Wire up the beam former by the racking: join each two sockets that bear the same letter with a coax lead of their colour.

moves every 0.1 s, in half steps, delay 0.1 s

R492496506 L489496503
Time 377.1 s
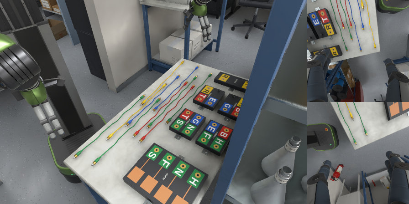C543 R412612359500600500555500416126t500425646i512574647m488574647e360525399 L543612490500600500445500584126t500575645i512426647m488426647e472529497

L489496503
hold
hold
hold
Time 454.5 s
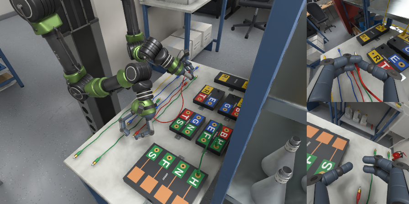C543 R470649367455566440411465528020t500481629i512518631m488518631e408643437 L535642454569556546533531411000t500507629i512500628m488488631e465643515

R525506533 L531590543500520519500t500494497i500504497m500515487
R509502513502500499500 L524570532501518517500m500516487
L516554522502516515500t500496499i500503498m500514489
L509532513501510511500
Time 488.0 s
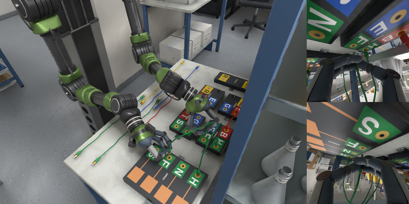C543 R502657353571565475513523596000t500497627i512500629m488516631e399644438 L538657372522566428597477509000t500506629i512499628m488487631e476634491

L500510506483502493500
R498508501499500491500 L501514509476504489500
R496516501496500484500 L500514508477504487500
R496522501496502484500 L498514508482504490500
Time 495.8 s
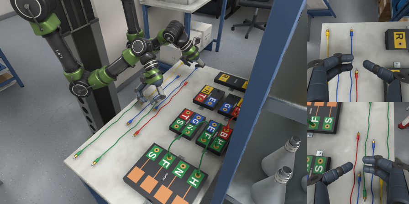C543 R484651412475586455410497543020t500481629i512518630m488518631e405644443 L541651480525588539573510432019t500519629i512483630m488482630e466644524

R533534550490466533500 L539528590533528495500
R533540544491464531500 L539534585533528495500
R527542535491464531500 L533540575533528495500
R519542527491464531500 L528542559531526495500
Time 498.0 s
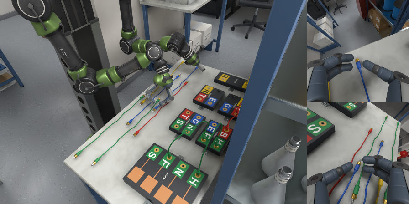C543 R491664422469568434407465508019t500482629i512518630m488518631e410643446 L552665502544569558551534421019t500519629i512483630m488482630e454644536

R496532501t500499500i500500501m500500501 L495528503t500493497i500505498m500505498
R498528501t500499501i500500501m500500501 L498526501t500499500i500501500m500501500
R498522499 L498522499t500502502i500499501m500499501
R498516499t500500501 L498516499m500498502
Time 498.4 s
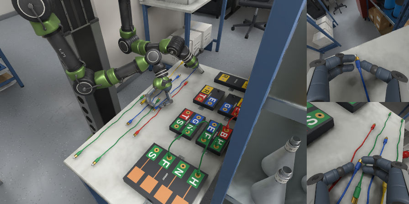C543 R491670422470568433406466507016t500483629i512516631m488516631e408644446 L551670503544568558551534421010t500513627i512487629m488486629e452644537

Rm500500499 L498510501
R496510501t500498502
Rt500497502 Lt500503502
Rt500496503 Lt500504502
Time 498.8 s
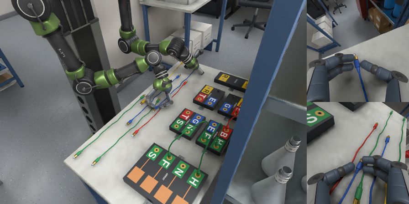C543 R491671422471569433406467507014t500485628i512516631m488516631e408644446 L551671503544568558551534421013t500514628i512485630m488484631e452644537

Lt500505503
Rt500495503
Rt500502502i500494499m500495500 Lt500498502i500505500m500505500
hold
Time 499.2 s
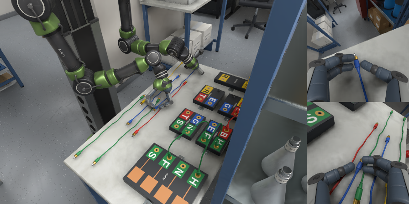C543 R491671422471569433406467507014t500485628i512516631m488516630e407644446 L551671503545568558551533421013t500514628i512485630m488484631e452644537

Rt500503502 Lt500497502m500505500
R494508500t500503502i500495500m500498500 L498506501t500496501i500505500m500505500
Rt500503502i500496501m500500499 Lt500496501i500505500m500505500
Rt500498502i500496501 Lt500495500i500505500m500505500
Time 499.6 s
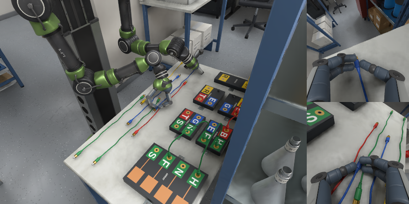C543 R491671422471569433406467507006t500490628i512510630m488514631e408644446 L551671503544568558551534421006t500511629i512490630m488486631e452644537

Rt500497501i500495500 Lt500499500i500502500m500501500
Ri500494499 Lt500493495i500504497m500507497
Ri500494500m500501501 Lt500486488i500509493m500514492
Rt500498502i500498500 Lt500481483i500514490m500519489
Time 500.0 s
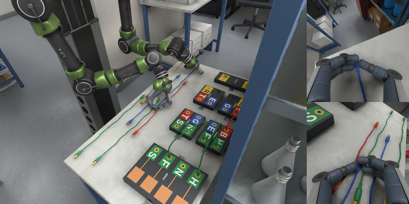C543 R491671422471569433406467507002t500491628i512505631m488515630e407644446 L551671503544568558551534421001t500508629i512494630m488486631e452644537

Rt500506497i500496496m500495498 Lt500485488
Rt500513491i500490492m500488495 Lt500486490i500509494m500520488
Rt500518486i500486489m500483491 Lt500487491i500508495
Lm500521488
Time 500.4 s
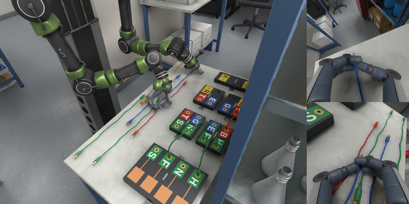C543 R491671422471569433406466507000t500494626i512501629m488515629e407644446 L551671503544568558551534421000t500504625i512500626m488486630e452644537

R496500499i500489492 L498500499
R496492499t500515489i500490493 L498492499
R499480498501502496500 L499478498496496499500
R499466496505508489500 L500462494490490499500
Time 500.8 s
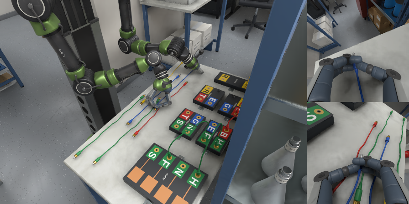C543 R491671422470569434406466507000t500495625i512498627m488515630e408644446 L551671503544569558551534421000t500504626i512500626m488486630e452644537

R504452493512514481500t500513490m500483491 L500446487481482500500t500489494i500506497m500519489
R511440491517520472500t500510493i500493495m500486493 L498436479472474502500t500493497i500503499m500516491
R521434486521524467500t500507496i500496497m500489495 L500430466465470504500t500496500i500501500m500513493
R529432480522526463500t500505498i500498499m500491496 L502430453463468503500t500496499i500500499
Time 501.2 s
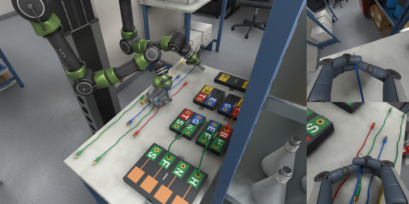C543 R492665422473575439404474511000t500495625i512498627m488515630e408644445 L551664501539574555557528423000t500505627i512499627m488487631e455645535

R537434476524526463500 L502432444461466503500i500501499
R542436471524526463500i500496498 L501438435462466501500
R547442470522526463500m500491496 L500442431462466501500
R552446468522526463500 L500448427462468501500
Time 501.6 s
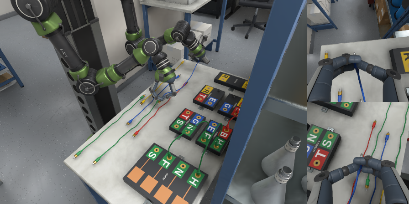C543 R498654418481587454403492523000t500495626i512500629m488514630e414642444 L552653492528585544571513430000t500505628i512498628m488487631e464645527

R554452466522526463500 L500454425462468501500
R557456465524526463500t500507496 L501460423461470498500
R559462464522526463500 L501466421461470498500
R562468462522526463500 L500470418459472498500
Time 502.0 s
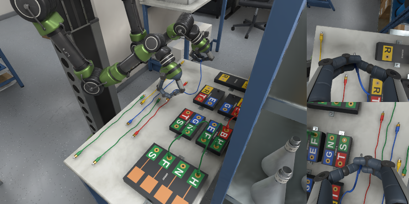C543 R507646413494594468408507538000t500494627i512499629m488514631e421641442 L552646479521593529582499443000t500505628i512498628m488487631e473643520

R562472462522526463500i500494497m500490495 L501474416457472497500m500513491
R564476463522526461500i500495497m500491495 L499476416457474497500
R564480463522526461500t500509495i500494496m500489494 L499482416457474497500
R564486461522526461500t500508495 L499486416457476497500
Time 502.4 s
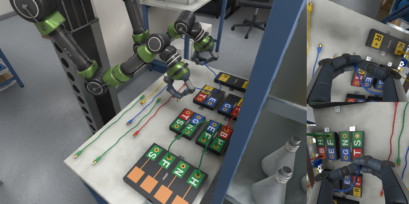C543 R518641407511597480417520553000t500495627i512499629m488514631e427638438 L553641465519598510590486459000t500506628i512498628m488487631e477642515

R564492461524524463500 L501492416455476497500
R567496460524526463500t500510493i500493495m500487493 L499496416455478497500
R566502462522526461500t500512491i500491493m500486492 L499502416453478498500t500496499
R566508464522526461500t500510493i500493495m500487493 L499508416453480498500
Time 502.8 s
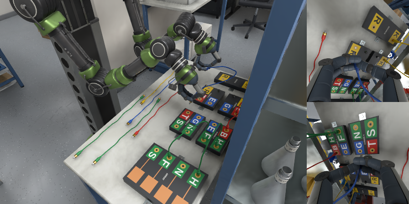C543 R530640401529595490431528567000t500495627i512499629m488514631e430637435 L553640451521597488594477477000t500506628i512498628m488487631e477641512

R562518462522526461500t500512492i500492494m500485492 L498514418453482498500
R561524464522526463500t500514490i500490493m500484491 L499524420453484498500
R556536467522526463500t500515488i500489492m500482489 L498534424452486500500
R551548472522526463500t500516487i500489491m500481488 L498548430450486499500
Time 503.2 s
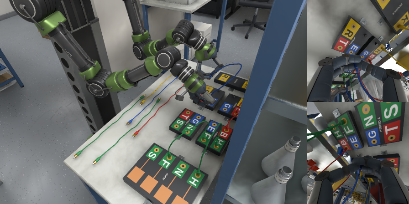C543 R542642395548588497449531581000t500495627i512498628m488514631e431636432 L553642436525591466596472494000t500506628i512498628m488487631e475642513

R539556476522526461500i500488491m500480488 L499554443449488501500t500494497i500504497m500515489
R526558485524526461500 L498558460449488501500t500492495i500505496m500517487
R513552491521524465500 L497554474453490502500t500490494i500506495m500518486
R505544497520522469500t500513491i500492494m500483490 L495548488459492504500t500492496i500504497m500517487
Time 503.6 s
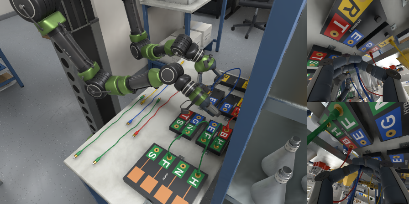C543 R550650391565576499468528591000t500495626i512497628m488515631e429637432 L554650425528578444596473510000t500506628i512499628m488487631e471643517

R502532501513516477500t500510494i500494496m500485492 L497536497470494503500t500496499i500502499m500514489
Rt500507497i500497498m500488494 L498520499t500497500i500501499
Rt500506497m500489494 Li500501499
R498500499t500507496
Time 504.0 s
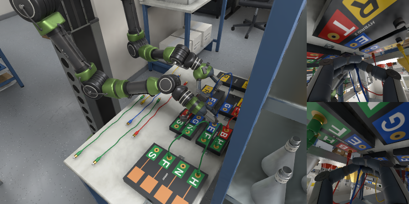C543 R551656390575566499482523596000t500495627i512498629m488514631e424639433 L553656423529566431596477518000t500506628i512499628m488487631e466644523

Rt500508495
hold
R498500501501500498500 L498500501499500498500
R496508501497498489500 L497510503494502492500
R496518501495496482500 L496520505489506488500
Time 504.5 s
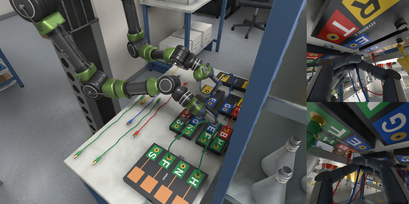C543 R551657390576565499482523596000t500495627i512498629m488514631e424639433 L553657423529566430596477519000t500506629i512498628m488487631e466644523

R494522500495496482500 L496524507489506488500
R496518501 L496520505
R498516501 L498516501
R499514502 L498516499
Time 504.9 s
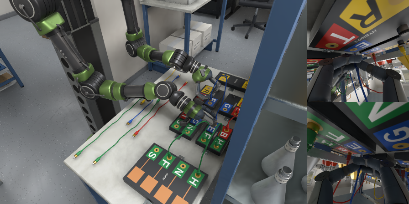C543 R551660390581559499482526595000t500495627i512498629m488514631e420640434 L553660424531560426595473517000t500506629i512498628m488487631e464645527

hold
hold
R498502501 Li500502498m500515488
Rt500510494i500494496m500488493 Lt500493497i500504497m500517487
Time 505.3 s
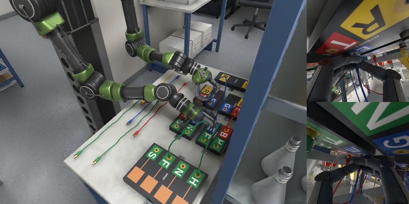C543 R551661390581558499483527595000t500495627i512498629m488514631e420640434 L553662424531560426595472517000t500506629i512498628m488487631e463645527

Rt500512492i500492494m500486492 Lt500491496i500506496m500518486
Rt500513490i500491493m500484491 Lt500489494i500507495m500519484
Rt500515488i500489492m500483489 Lt500488493i500508494m500521483
R498504499t500517486i500488490m500480487 L499504502t500486491i500509493m500522481
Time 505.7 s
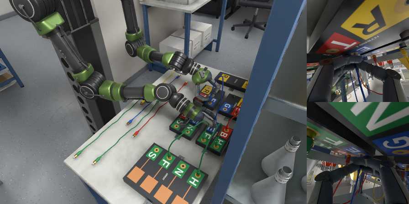C543 R551661390581558499483527595000t500495627i512498629m488514631e420640434 L553662424531560426595472517000t500505628i512499627m488487631e463645527

R498506499 L499508502t500486492i500509493m500523481
R498510499499500502500 L499512502505500504500
R500514500500500508500 L498514501513500506500
R500516500500500513500 L500518500520500508500
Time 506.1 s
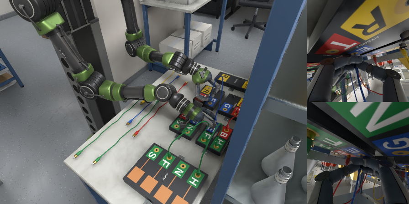C543 R551662390581558499482527595000t500495627i512496628m488514631e420640434 L553662424531560426595473517000t500505628i512501627m488487631e463645527

R500520500499500516500 L500520500526500510500
R500522500500500515500 L499520502522500509500
R498522499 L499520502517498507500
R498520499 L499524504
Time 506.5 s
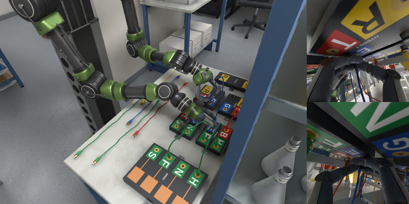C543 R551663390578563499481526595000t500495627i512496628m488514631e422640434 L553663423528568433596475514000t500505628i512501627m488487631e466644523

R498524501 L499526504
R498528501 L499528504t500486493i500508494m500524480
R498534501 L499534504
R498540501m500481489 L499540504t500482485m500520489
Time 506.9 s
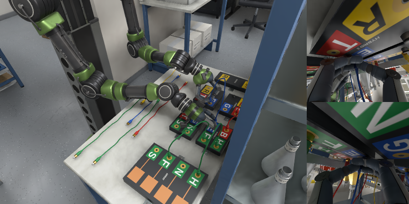C543 R551663390577564499480526595000t500495626i512496628m488514631e423639434 L553664423528571435596476515000t500505628i512501627m488487631e467644522

R498544499 L499546504
R498548499 L499548504
hold
R498534499 L501534504
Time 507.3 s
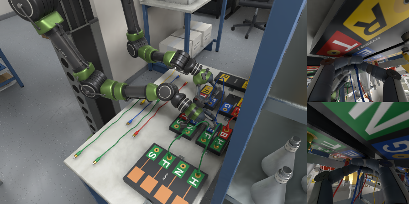C543 R551664390578563499481526595000t500495626i512495627m488514631e423639433 L553664423528570434596476515000t500506627i512502626m488487631e467644522

R498510499 L501510504
R498498499 L501498504
R498496499
L499498504
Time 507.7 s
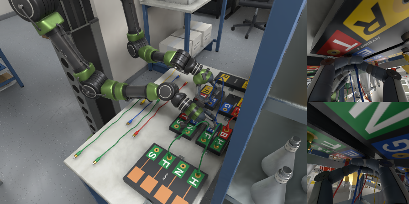C543 R551664390576564499480525595000t500495626i512495627m488514631e423640433 L553664423527572436596477514000t500505627i512502626m488487631e467644522

hold
hold
Rt500516488i500491493m500482490
Rt500513491i500494495m500484491
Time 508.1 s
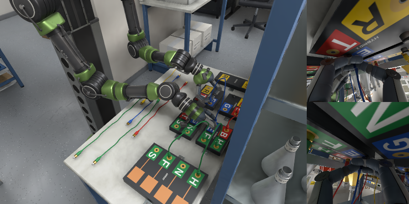C543 R551664390576565499480525595000t500495626i512496628m488514631e423640434 L553664423527572436596476514000t500505627i512502626m488487632e467644522

Rt500509494i500496497m500487493
Rt500506497i500498498m500491496 Lt500487490i500506496m500516491
Rt500502499i500498499m500497499 L496498505t500495497i500502499m500506497
R496498501t500499500i500499499m500501500 Lt500501500i500499500m500499500
Rt500498500i500500499m500502500 Lt500502500i500498500m500498500
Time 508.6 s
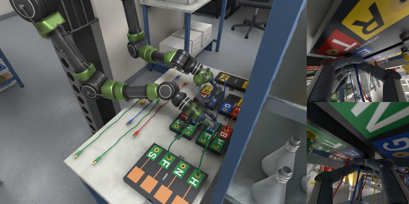C543 R551663390576565499480525595000t500495627i512498629m488514631e423640434 L553664424527572436596476514000t500505627i512501627m488487632e467644522

Rt500497500i500502499m500504500 Lt500503500i500497500m500497500
Rt500496500i500503499m500505500 Lt500504500i500496500m500496500
Rt500490502i500517501m500508500 Lt500510501i500486502m500491499
Rt500490502i500517501m500504499 Lt500510502i500484503m500495499
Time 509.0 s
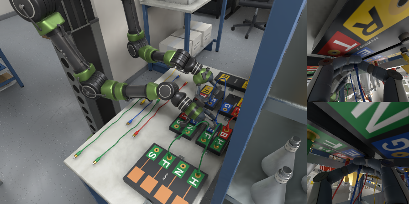C543 R551663390576565499480525595000t500492627i512499628m488517631e423640434 L553664424527572436596476514000t500508627i512499627m488483632e467644523

Rt500492502i500516502m500500499 Li500483504m500499499
Rt500496501i500510501m500496499 Lt500504501i500485503m500503499
Rt500498501 Li500487503
Ri500505502 L498502501
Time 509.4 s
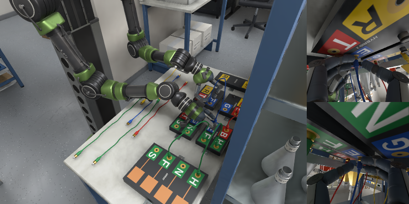C543 R551663390576565499480525595018t500483629i512515629m488520631e423640434 L553663424527572436596476514018t500518629i512484629m488480631e467644523

R496498501m500499500 L497500503t500501500
R494496500t500499500 L496500505i500494503m500501500
R489494501i500504502 L494496506i500496503
R477490508i500503502 L490494514i500497503
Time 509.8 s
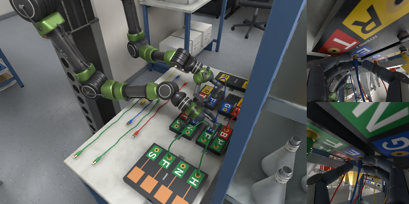C543 R550663390576565499480525595019t500482629i512518630m488518630e422640434 L553663424527572436596476514022t500519629i512478630m488481631e467644523

R462484514 L481490519500502500500i500499502
R444476520496500507500i500499500 L475486526507506498500i500501501
R430472523493498515500i500498499 L469480532514510496500i500503500
R416468522487496528500 L464476535523516494500i500505498
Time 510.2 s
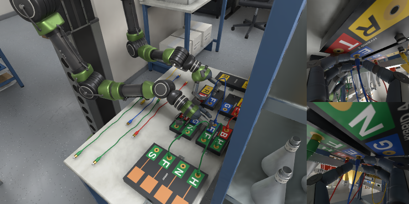C543 R545661391576565498480525595021t500481629i512520632m488518630e418641435 L551662427527572436596476513023t500519629i512476633m488482631e465645525

R406466519484494537500i500498499 L459474538531522493500i500505498
R399466515483492543500 L455472538536526492500
R395468509483492547500 L453472538538528491500
R394470503483492547500 L451472537538530491500
